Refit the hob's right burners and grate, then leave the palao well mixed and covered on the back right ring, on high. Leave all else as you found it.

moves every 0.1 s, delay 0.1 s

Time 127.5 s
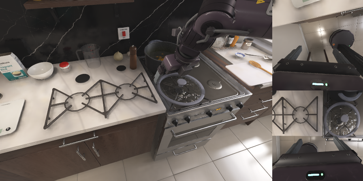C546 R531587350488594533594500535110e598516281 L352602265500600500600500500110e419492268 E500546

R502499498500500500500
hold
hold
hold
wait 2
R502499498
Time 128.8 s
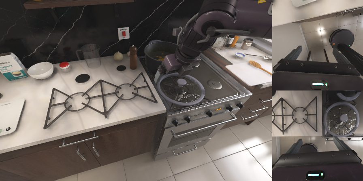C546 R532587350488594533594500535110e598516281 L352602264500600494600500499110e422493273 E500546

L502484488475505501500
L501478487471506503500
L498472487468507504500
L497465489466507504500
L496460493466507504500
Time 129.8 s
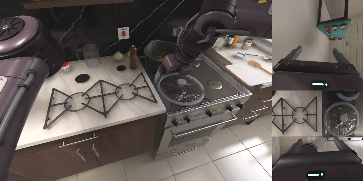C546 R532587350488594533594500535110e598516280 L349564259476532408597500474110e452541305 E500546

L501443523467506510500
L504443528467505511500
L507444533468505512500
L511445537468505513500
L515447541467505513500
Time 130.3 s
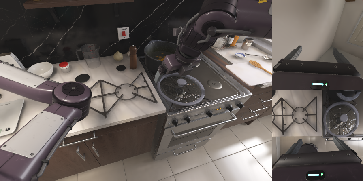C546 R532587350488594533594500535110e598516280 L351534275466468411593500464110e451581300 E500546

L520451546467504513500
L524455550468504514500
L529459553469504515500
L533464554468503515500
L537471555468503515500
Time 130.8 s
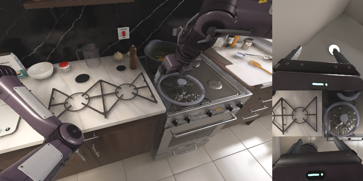C546 R532587350488594533594500535110e598516280 L365508306478414455590500457110e435607284 E500546

L541476556469503516500
L545483556469502517500e456513468
L547490555469501517500e456507469
L548498554469501517500
L549504552469501517500
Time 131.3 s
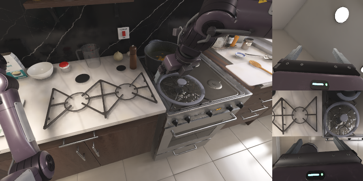C546 R532587350488594533594500535110e598516280 L387502335503400506589500454110e414613267 E500546

L550511549469500517500
L550517546469500517500
L550524542469500517500
L548530537470499517500
L546535532470499517500
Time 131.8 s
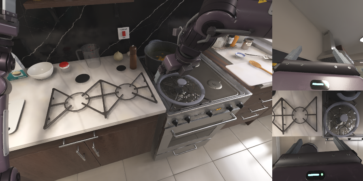C546 R532587350488594533594500535110e598516280 L416514363533429562588500453110e398608257 E500546

L545539527469499517500
L542542521469498516500
L539545516469498516500
L537548509469498517500
L534550503469498516500
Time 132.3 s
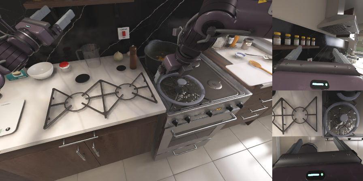C546 R532587350488594533594500535110e598516280 L438539375544487589590499455110e386596259 E500546

L530551496469497515500
L528550490470497515500
L526549484469498515500e508469540
L524546479469498514500e510461541
L518535478475498512500e510462533
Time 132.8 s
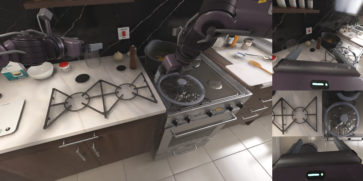C546 R532587350488594533594500535110e598516280 L453565371537544582592499460110e387578276 E500546

L514525479480498510500e505461523
L512522479482499508500e500452515
L510520479482498507500e498445510
Re499502502 L510520477482498507500e504443509
L511518475482498507500e510445508
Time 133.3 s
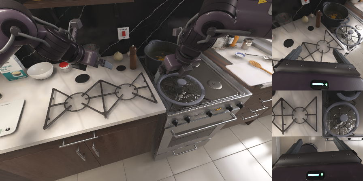C546 R532587350488594533594500535110e598516280 L460579360523576560593500464110e387551283 E500546

L510516476483498507500e515452508
L509513478485499506500e517464508
L506508484489499504500e513478506
Le507490503
L500500497
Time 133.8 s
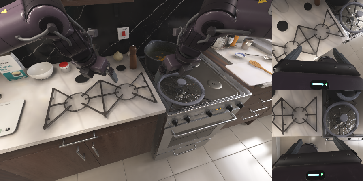C546 R532587350488594533594500535110e598516280 L464587350513591539594500467110e393534286 E500546

hold
hold
hold
hold
L501499498
hold
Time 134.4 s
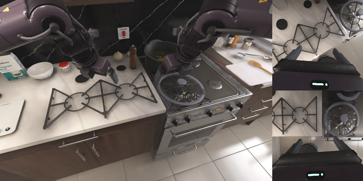C546 R532587350488594533594500535110e598516280 L464587350514591539594500466110e393534286 E500546

hold
hold
B502504503
L500499499 B506515512
B511530522
B515541530
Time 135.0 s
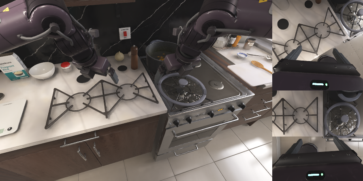C546 R531587350487594533594501535110e592516283 L463586350513591539594501466110e387534286 E500546

B516545533
B515540530
B511529521
B505513509
B503508507
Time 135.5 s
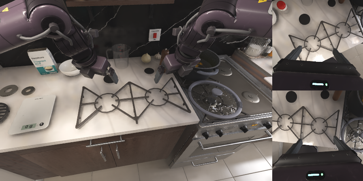C547 R533586349489594532594499535110e603516278 L466587349515591538594499466110e398534284 E500546

B509517514
B516531525
B521541532
B522543533
B519537527
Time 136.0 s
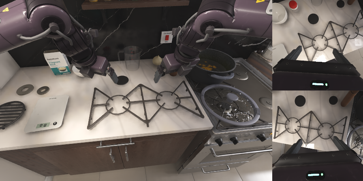C546 R530587350488594532594500535110e592516284 L462587350513591539594500467110e387535285 E500546

B512523517
B505509507
B506508509
B514519518
B522533527
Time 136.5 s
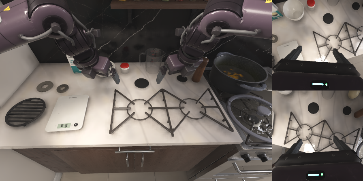C546 R532586350487593533594501535110e593516284 L465585349513591540594502466110e388534288 E500546

B527540533
B526539532
B520530524
B510515512
hold
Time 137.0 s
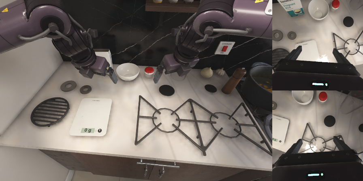C547 R534587348489594532594499535110e605516276 L466588348515591538594498467110e399534282 E500546

hold
hold
hold
hold
hold
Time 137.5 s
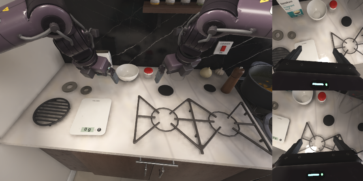C546 R531587350488594532594500535110e597516281 L464587350514591539594500467110e393534286 E500546

hold
hold
hold
L501500499500500500495
L493503503e499498498
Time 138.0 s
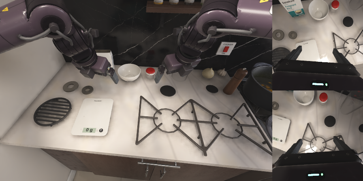C546 R532586350488594533594500535110e597516281 L464586350514591539594500466110e392534286 E500546

L486506507e496494494
L476510512e491491488
L468514516500501500500e489493486
L462516519e488501488
L459518521501501500500
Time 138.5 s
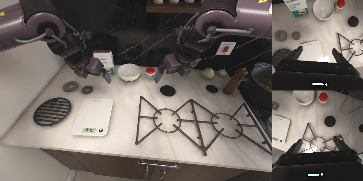C546 R532586350488594533594500535110e598516280 L453592356514591538594500465105e388532279 E500546

L458520523
L457520524500501500500
L457520523
L458520522
L459518522501501500500
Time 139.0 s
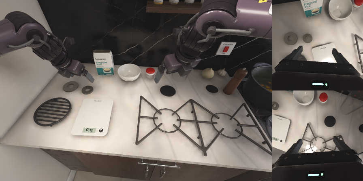C546 R532587350488594533594500535110e598516280 L426605371515591538593500464105e384539277 E500546

L458518523
L458520523500501501500
L459520523
L460520523
L463523522501501500500
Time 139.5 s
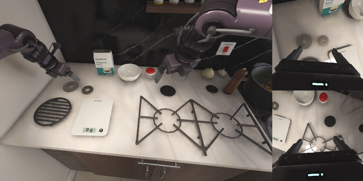C546 R532587350488594533594500535110e598516280 L405615383515592537593500462105e389544283 E500546

L474528520
L486531517
L496525511
L502516505
L503506501
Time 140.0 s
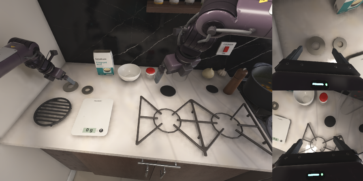C547 R532587349488594532594500535110e598516280 L394631393516591538592500461105e399552292 E500546

L502500498
hold
hold
hold
L501505501
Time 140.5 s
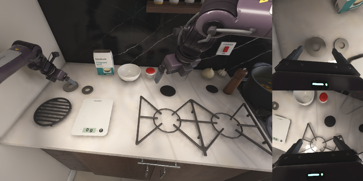C546 R532587349488594533594500535110e598516280 L394631393516591538592500461105e399552293 E500546

L501511503
L501517504e522515514
L501520504e525518513
L501518501e521518510
L501512498e513513506
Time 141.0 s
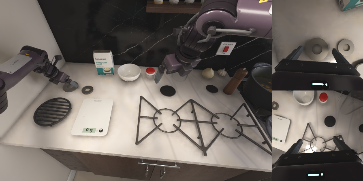C546 R532587349488594533594500535110e598516280 L394640396516591538592500461105e408560298 E500546

L501505497e508507503
L501500496
hold
L501498496500500500473
hold
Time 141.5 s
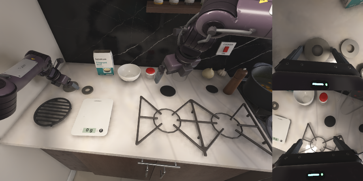C546 R532587349488594533594500535110e598516280 L394643396516591538592500461105e408561298 E500546

L502499497
hold
hold
hold
hold
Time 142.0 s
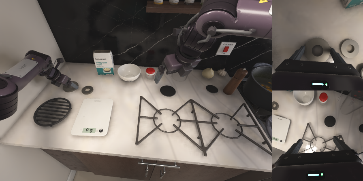C546 R532587349488594533594500535110e598516280 L394643396516591538592500461091e409561298 E500546

hold
hold
hold
L501498495
L501497494
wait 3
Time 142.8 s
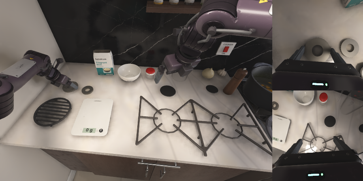C546 R532587349488594533594500535110e598516280 L394642396516591538592500461091e407560297 E500546

L502493497
L502484496
L502470496
L503459494
L511455488
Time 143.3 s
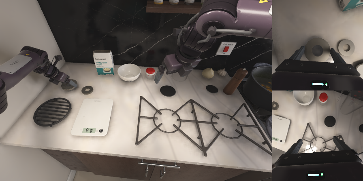C546 R532587349488594532594500535110e598516280 L394633396516591538592500461091e403553295 E500546

L521459480
L532472472
L539485467500499499500e475492477
L542491465e480493479
L543493465e486497484
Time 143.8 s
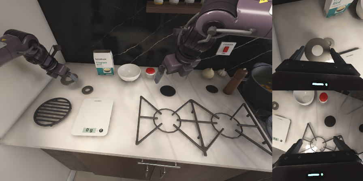C546 R532587350488594533594500535110e598516280 L411617381515591539593500463091e386544281 E500546

L543494465499500500500
L542494465499499500500
L542494465
L543493465
L542493465500499500500
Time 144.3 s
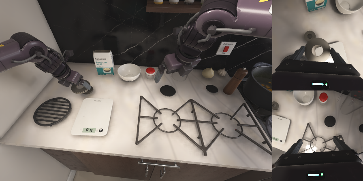C546 R532586350488594532594500535110e598516280 L434614362515591538593500464091e381544275 E500546

L542494465e505493505
L542494465
L541493466
L539494468499499500500
L534494472
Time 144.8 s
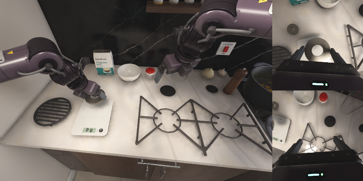C546 R532587350488594533594500535110e598516280 L455611346514591539594500465091e385541279 E500546

L525496479
L515497487
L507498493
hold
hold
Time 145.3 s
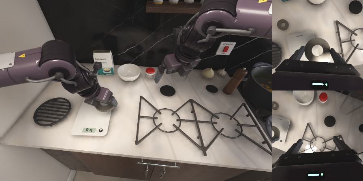C546 R532587350488594533594500535110e598516280 L464610338514591538594500466091e388540282 E500546

hold
hold
hold
L500499500
L499500501
hold
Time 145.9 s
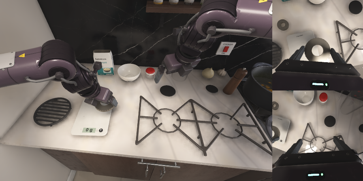C546 R532587350488594533594500535110e598516280 L464610338514591538594500465091e388540282 E500546

hold
hold
B500501506
B500501521
B500500539
L498499499 B500500551
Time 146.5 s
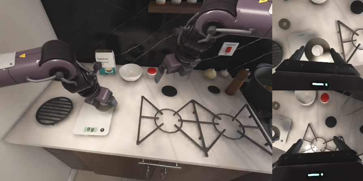C546 R532587350487594533594500535110e597516280 L464610338514591538594500466091e387540282 E500546

B500500552
B500500543
B500500527
B500500513
B500500516
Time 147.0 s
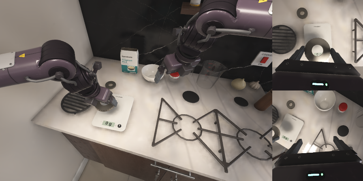C546 R532587350488594533594500535110e599516280 L464610338514591538594500465091e388540282 E500546

B500500532
B500500547
B500500553
B500500547
B500500533
